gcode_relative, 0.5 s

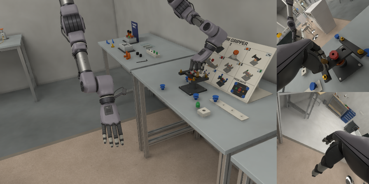R 615 -96 43, 0 0 -100, 100 0 0, 96, tips 15 -12 123, 26 105 124, 5 106 125, -16 106 122, -40 102 103. L 320 417 126, 0 0 -100, -4 100 0, 22, tips 15 -28 124, 22 -65 126, 5 -66 126, -11 -40 66, -27 -38 59. Base. Camera 1408 -143 640, -87 17 -46, 23 97 -8

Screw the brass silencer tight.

T2 G91 G1 X0.0 Y0.3 Z-0.1 A-0.1 B0.0 C-4.8 S0.0
T2 M100 (thumb) 0.5 -6.6 -1.7
T2 M100 (index) -0.6 6.3 -1.3
T2 M100 (middle) 0.0 5.0 -1.9
